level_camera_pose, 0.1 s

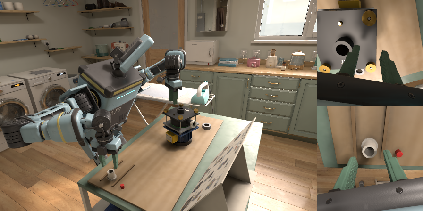R -232 543 662, 0 100 -1, 97 0 -26, 48. L 62 395 986, 0 100 1, -39 -1 92, 37. Base. Camera 633, -2 39 92, 100 5 0
R442636415500600499597500474048 L515599497500600501461499592037 B500500500

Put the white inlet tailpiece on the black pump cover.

L513599494501600500429500570039
